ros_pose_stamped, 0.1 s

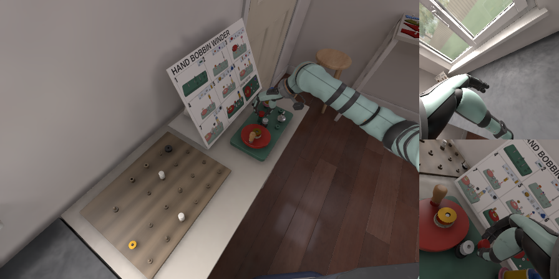R 155 -660 69, 0 0 -100, 89 -45 0, 16, tips 12 24 105, 20 52 105, 5 53 105. L 537 159 319, 0 0 -100, -100 0 0, 81, tips 13 10 103, 18 -89 104, 3 -90 105. Base. Camera 402 -136 612, -7 -60 -79, -100 8 3
right_pose: {position: {x: 0.1545, y: -0.6603, z: 0.0689}, orientation: {x: -0.850, y: -0.526, z: 0.000, w: 0.000}}
right_gripper: {position: 0.0162}
right_thumb: {thumb_x: 0.0122, thumb_y: 0.0236, thumb_z: 0.1048}
right_index: {index_x: 0.0195, index_y: 0.0519, index_z: 0.1050}
right_middle: {middle_x: 0.0050, middle_y: 0.0530, middle_z: 0.1053}
left_pose: {position: {x: 0.5373, y: 0.1586, z: 0.3185}, orientation: {x: 0.707, y: -0.707, z: -0.002, w: 0.000}}
left_gripper: {position: 0.0806}
left_thumb: {thumb_x: 0.0128, thumb_y: 0.0103, thumb_z: 0.1033}
left_index: {index_x: 0.0178, index_y: -0.0890, index_z: 0.1043}
left_middle: {middle_x: 0.0034, middle_y: -0.0895, middle_z: 0.1053}
base: {forward: 0.0000, left: 0.0000, turn_left: 0.000}

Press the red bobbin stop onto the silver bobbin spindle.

right_pose: {position: {x: 0.1545, y: -0.6607, z: 0.0642}, orientation: {x: -0.851, y: -0.526, z: 0.000, w: 0.001}}
right_gripper: {position: 0.0016}
right_thumb: {thumb_x: 0.0121, thumb_y: 0.0304, thumb_z: 0.1034}
right_index: {index_x: 0.0200, index_y: 0.0501, index_z: 0.1038}
right_middle: {middle_x: 0.0049, middle_y: 0.0490, middle_z: 0.1038}
left_pose: {position: {x: 0.5372, y: 0.1585, z: 0.3186}, orientation: {x: 0.707, y: -0.707, z: -0.002, w: 0.000}}
